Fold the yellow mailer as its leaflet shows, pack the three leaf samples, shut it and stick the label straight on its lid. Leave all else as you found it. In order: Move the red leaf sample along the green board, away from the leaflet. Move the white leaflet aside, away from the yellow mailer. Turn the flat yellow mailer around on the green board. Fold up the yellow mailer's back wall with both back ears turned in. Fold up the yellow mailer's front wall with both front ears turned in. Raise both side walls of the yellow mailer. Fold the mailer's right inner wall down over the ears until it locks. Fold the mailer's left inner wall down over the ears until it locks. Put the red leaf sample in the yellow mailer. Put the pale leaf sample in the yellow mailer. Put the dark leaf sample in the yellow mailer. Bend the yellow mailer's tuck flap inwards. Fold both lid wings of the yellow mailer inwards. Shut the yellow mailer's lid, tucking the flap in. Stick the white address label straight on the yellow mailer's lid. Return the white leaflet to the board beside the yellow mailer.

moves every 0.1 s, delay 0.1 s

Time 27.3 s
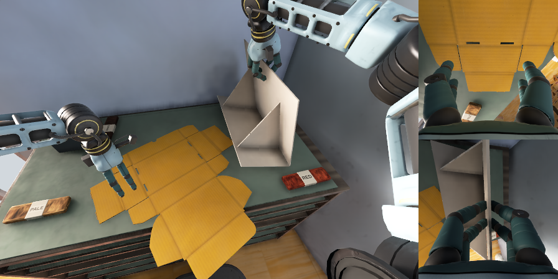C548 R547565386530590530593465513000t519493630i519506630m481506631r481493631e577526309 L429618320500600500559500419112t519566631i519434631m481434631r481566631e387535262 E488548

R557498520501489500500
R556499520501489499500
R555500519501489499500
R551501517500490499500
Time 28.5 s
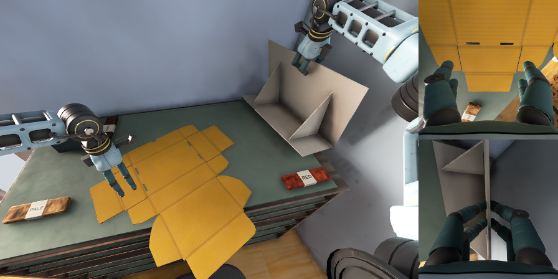C548 R585570401522590538586464536000t519493630i519506630m481506631r481493631e589534306 L429618320500600500559500419112t519566631i519434631m481434631r481566631e387535262 E488548

R480509490502500495500
R479509489502500495500
R478508489502500496500
R479508489502500496500
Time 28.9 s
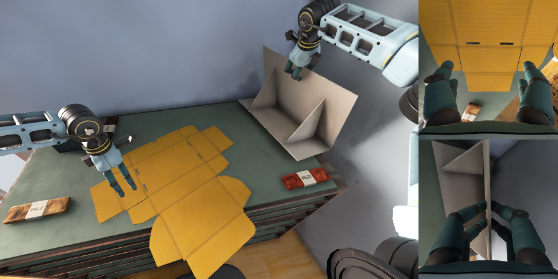C548 R580574399527588540584459535000t519493630i519506630m481506631r481493631e591534305 L429618320500600500559500419112t519566631i519434631m481434631r481566631e387535262 E488548

R480509490502500496500
R480509490502500496500
R482509491501500496500
R487506493
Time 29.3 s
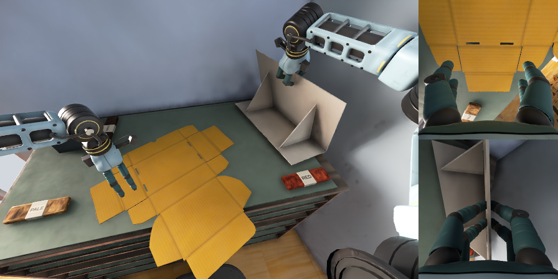C548 R573577396531585542582454534000t519493630i519506630m481506631r481493631e591534304 L429618320500600500559500419112t519566631i519434631m481434631r481566631e387535262 E488548

hold
hold
hold
hold
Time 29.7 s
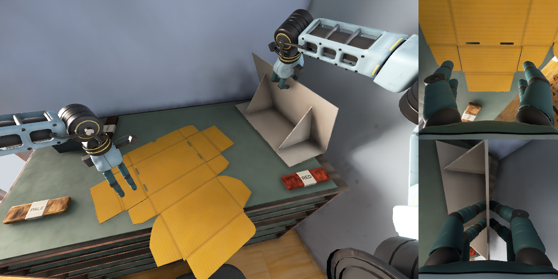C548 R570579395533585542581452534000t519493630i519506630m481506631r481493631e591534305 L429618320500600500559500419112t519566631i519434631m481434631r481566631e387535262 E488548

hold
hold
R499499498t500513494m500476486
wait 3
R500499499t500510495i500484491m500481489r500518490
Rt500503498i500494497m500493497r500506497
Rt500499500i500501500m500501500r500499500
Rt500497500i500503500m500503500r500497500
Rt500496500i500505500m500505500r500496500
Rt500487500i500514500m500515499r500488499
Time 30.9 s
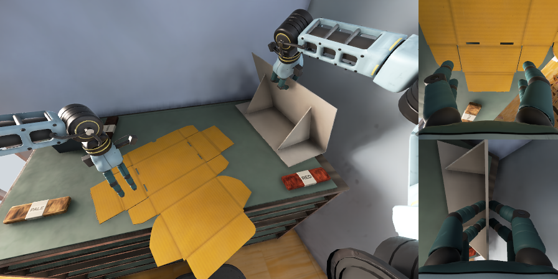C548 R570579395533585542581452534002t519490630i519508631m481508631r481490631e590534305 L429618320500600500559500419112t519566631i519434631m481434631r481566631e387535262 E488548

Ri500512501m500512500
Rt500493501i500508500r500493500
Rt500499501
Rm500501500
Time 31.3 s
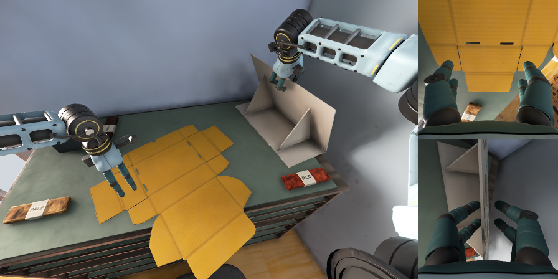C548 R570579395533585542581452534025t519478631i519519631m481520631r481480631e590534305 L429618320500600500559500419112t519566631i519434631m481434631r481566631e387535262 E488548

Rt500501500
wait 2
R492484495 L500501499
R483469491 L500502499
R476461488501502502500 L500503498
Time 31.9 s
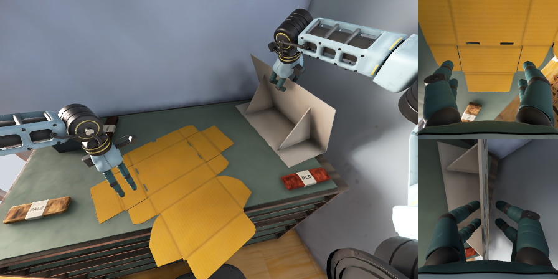C548 R569578394533585542581452534025t519479631i519520631m481521631r481479631e590533305 L429618320500600500559500419112t519566631i519434631m481434631r481566631e387535262 E488548

R474465487502506505500 L500503498
R473479488503517514500 L500503498
R474494489504528522500 L501503499e499507501
R475508490504536528500e494502504 L501504499e499511501
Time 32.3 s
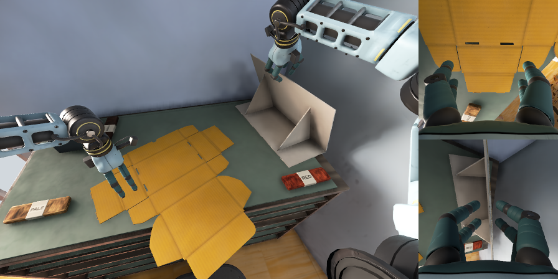C548 R561567391531586541586456527025t519479631i519520631m481521631r481479631e588529305 L429619320500600500559500419112t519566631i519434631m481434631r481566631e387536263 E488548

R476515490504540530500 L500504499e498510501
R477520491502541530500 L500503499e499506501
R478522491500542529500 L500503498e500503501
R479523492498543529500 L501503498e501503502
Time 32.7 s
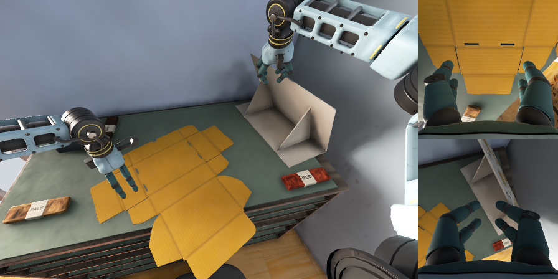C548 R552571388517592535598487485025t519479631i519520631m481521631r481479631e586530306 L429621320500600500559500419112t519566631i519434631m481434631r481566631e386538262 E488548

R480524492496544528500 L501504499
R481525493494544526500 L500503499
R481526493492544525500 L500503499
R481527494490545524500 L500503499
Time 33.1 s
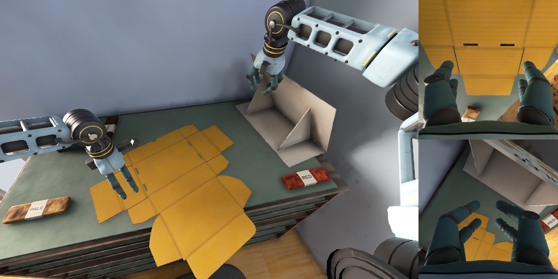C548 R545579385502596526577515438025t519479631i519520631m481521631r481479631e587534307 L429622320500600500559500419112t519566631i519434631m481434631r481566631e386539263 E488548

R481526494489545523500 L500504498
R481527493487545522500 L501504499
R481527493485545521500 L501503499
R481527493483545520500e495514506 L501503499
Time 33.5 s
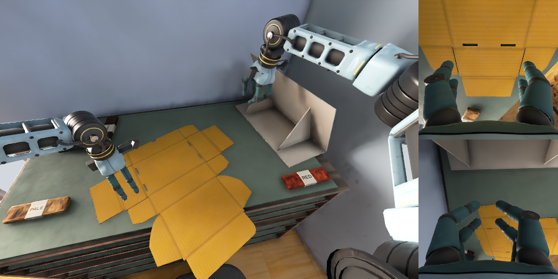C548 R538588383486598517530521407025t519479631i519520631m481521631r481479631e586539309 L429623320500600500559500419112t519566631i519434631m481434631r481566631e386539263 E488548

R481527492481544518500e494512505 L500503498
R480527491479544517500 L500503498
R480526491477543516500 L500503498
R479526490476543514500 L500503499
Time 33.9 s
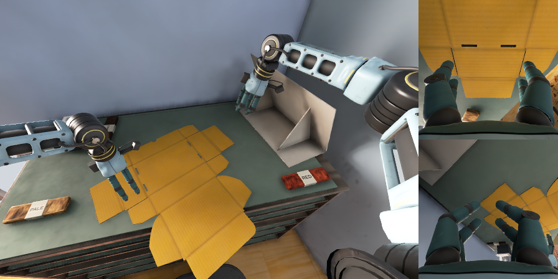C548 R531598381471595507477500403025t519479631i519520631m481521631r481479631e585544310 L429624320500600500559500419112t519566631i519434631m481434631r481566631e387540263 E488548

R478525489474542513500 L501504499
R476524487472541512500 L501504499
R475523486471541511500 L501504498
R474522485469540510500 L500503498
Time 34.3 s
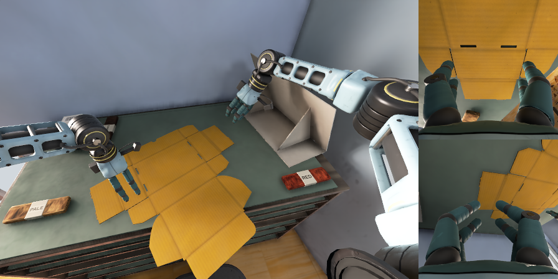C548 R523607378457590497436467430025t519479631i519520631m481521631r481479631e583549312 L430625320500600500559500419112t519566631i519434631m481434631r481566631e387540264 E488548

R475520484469537508500 L500503499
R482513488478526506500
R490506493488514503500
hold
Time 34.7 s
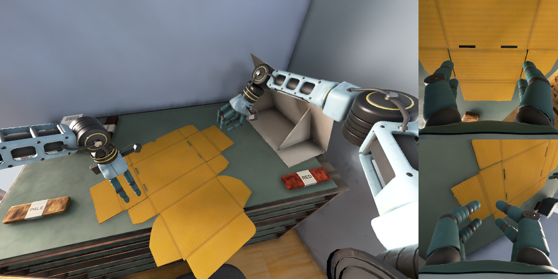C548 R515613373445583488420444477025t519479631i519520631m481521631r481479631e581554312 L430627320500600500559500419112t519566631i519434631m481434631r481566631e387541264 E488548

hold
hold
hold
L500509498
L500518498
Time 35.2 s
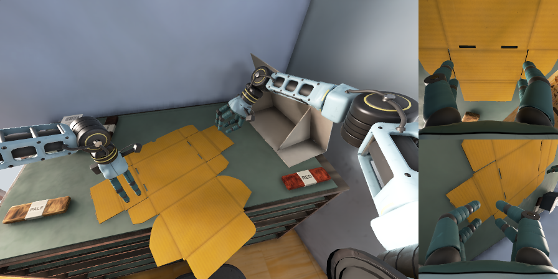C548 R514614372444582488420442483025t519479631i519520631m481521631r481479631e581555313 L430627320500600500559500419112t519566631i519434631m481434631r481566631e387541264 E488548

L500521498
L500517498
L500510499
hold
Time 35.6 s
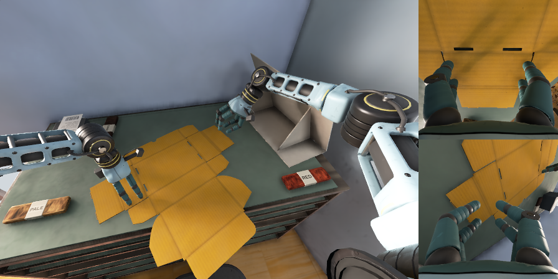C548 R514614372444582488420443483025t519479631i519520631m481521631r481479631e581555312 L430633320500600500559500419112t519566631i519434631m481434631r481566631e388543265 E488548

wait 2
R500500499
hold
L500502499
L500503499
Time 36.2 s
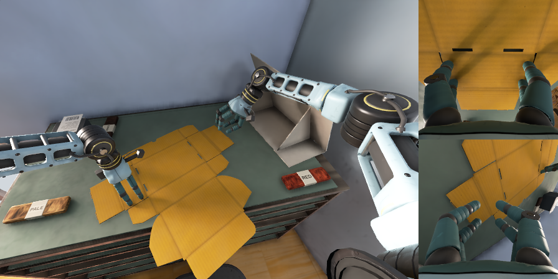C548 R514614372444582488420442482025t519479631i519520631m481521631r481479631e581555313 L430634320500600500559500419112t519566631i519434631m481434631r481566631e387544266 E488548

L502503497500498500500
L504503493500495500500
L509503488500489500500e498507499
L513503482500484500500e497507497
L517503479500479500500m500502500e498505498
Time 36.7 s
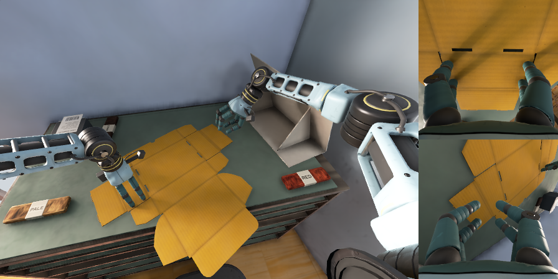C548 R514614372444582488420442483025t519479631i519520631m481521631r481479631e581555313 L431634318500600500565500424112t518566631i519433631m481433631r481566631e387544265 E488548

L520503477500477500500i500502501m500502501e499505500
L522503477500476500500e502502503
L524503477500477500500
L525503478500477500500
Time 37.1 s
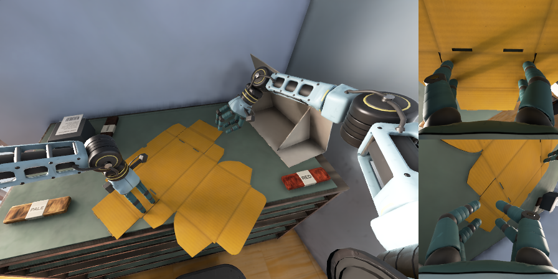C548 R514614373444582488420442482025t519479631i519520631m481521631r481479631e581555313 L438634311500600500582500443112t518566631i519433631m481433631r481566631e386545265 E488548

L527503479500477500500t500499500
L528503480500476500500
L529503482500476500500m500503501
L530503483500476500500r500499501
